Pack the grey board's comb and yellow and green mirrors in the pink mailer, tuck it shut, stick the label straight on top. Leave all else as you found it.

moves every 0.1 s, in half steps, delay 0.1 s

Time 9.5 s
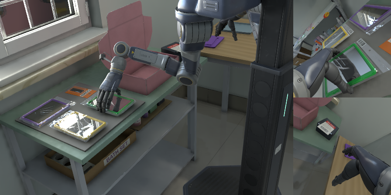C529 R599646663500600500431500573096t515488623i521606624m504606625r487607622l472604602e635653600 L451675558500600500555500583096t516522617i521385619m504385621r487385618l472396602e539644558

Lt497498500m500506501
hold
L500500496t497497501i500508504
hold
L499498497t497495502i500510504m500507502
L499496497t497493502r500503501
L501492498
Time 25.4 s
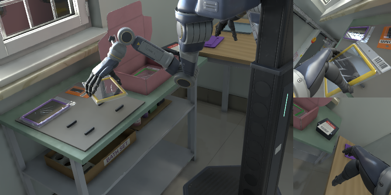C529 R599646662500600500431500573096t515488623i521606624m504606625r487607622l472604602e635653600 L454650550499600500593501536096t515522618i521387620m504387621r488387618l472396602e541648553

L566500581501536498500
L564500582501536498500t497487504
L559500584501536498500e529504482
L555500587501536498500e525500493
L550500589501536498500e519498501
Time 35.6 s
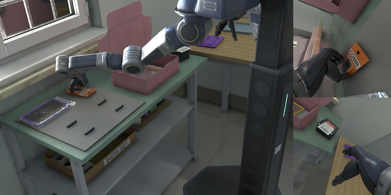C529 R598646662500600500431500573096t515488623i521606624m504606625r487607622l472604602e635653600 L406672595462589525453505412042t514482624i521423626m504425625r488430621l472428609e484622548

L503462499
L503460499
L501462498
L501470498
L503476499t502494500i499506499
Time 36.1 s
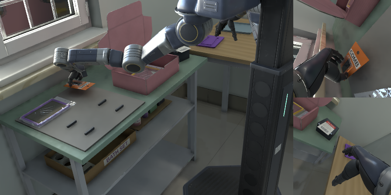C529 R598646662500600500431500573096t515488623i521606624m504606625r487607622l472604602e635653600 L406663595462589525453505412042t514481624i521423626m504425625r488430621l472428609e484620550

hold
hold
L500498500
hold
hold
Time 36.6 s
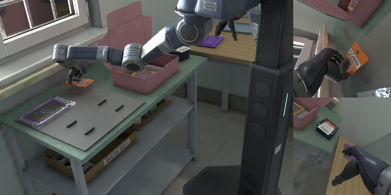C529 R598646662500600500431500573096t515488623i521606624m504606625r487607622l472604602e635653600 L406661596462589525453505412042t516482625i521423626m504426625r488430621l472428609e484620550

B499499501
B495493507
Lt500493499 B487481519
B479468532
B473459541
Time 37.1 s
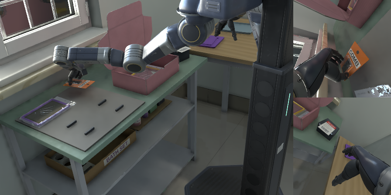C529 R599646663501600500429501570096t515488623i521606624m504606625r487607622l472604602e641653604 L409662589462589524456505410042t515482625i521423626m504426625r488430621l472428609e492620546

B470454545
B471455543
B476462537
B483473528
B491487515
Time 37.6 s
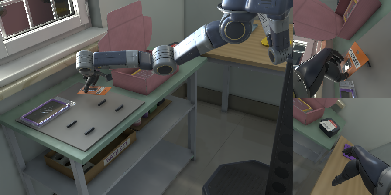C529 R608646670500600500419500558096t515488623i521606624m504606625r487607622l472604602e656653616 L432660567458589517470505405042t515482625i521423626m504426625r488430621l472428609e517620536

hold
hold
hold
L506496499
hold
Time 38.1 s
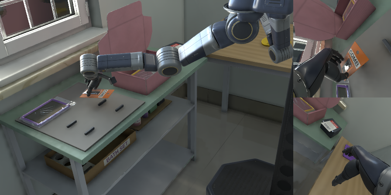C529 R606646669500600500418500557096t515488623i521606624m504606625r487607622l472604602e656653617 L432661564458589517472505404042t515482625i521423626m504426625r488430621l472428609e518620536

hold
hold
hold
hold
hold
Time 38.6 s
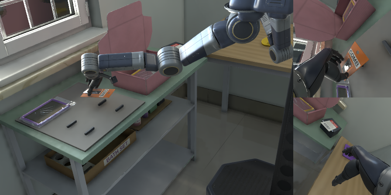C529 R607646670500600500418500557096t515488623i521606624m504606625r487607622l472604602e656653617 L433661565458589517472505404042t515482625i521423626m504426625r488430621l472428609e518620536

L504490498500498500500
L506480499500492500500
L508466498500486500500t499493499i500506499
L513456499500480500500
L530458509500474500500
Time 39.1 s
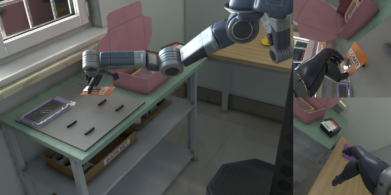C529 R607646670500600500418500557096t515488623i521606624m504606625r487607622l472604602e656653617 L433656564457589513479505402042t514482625i521423626m504426625r488430621l472428609e522623539

L553468519500468500500
L570482528500466500500
L580492535500464500500
L582496539500464500500
L580498542500464500500t502494499e592544521
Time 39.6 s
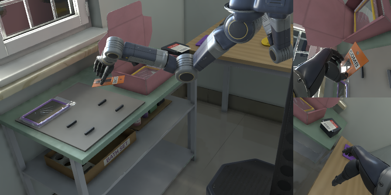C529 R607646670500600500418500557096t515488623i521606624m504606625r487607622l472604602e656653617 L450650571455589500510505401042t514482625i521423625m504426625r488430621l472428609e543638549

L575500550500464500500e587534518
L568500556500464500500e577528511
L562500561500464500500e564520509
L558500568500464500500e554510513
L553500575500464500500e544498520
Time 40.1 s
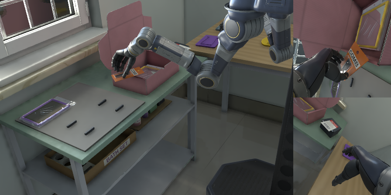C529 R607646670500600500418500557096t515488623i521606624m504606625r487607622l472604602e656653617 L469650586457589484543505410042t515482624i521423625m504426625r488430621l472428609e563645552

L548500579500464500500
L547500580500464500500
L547500580500464500500
L547500577500462500500
L543506572502464501500
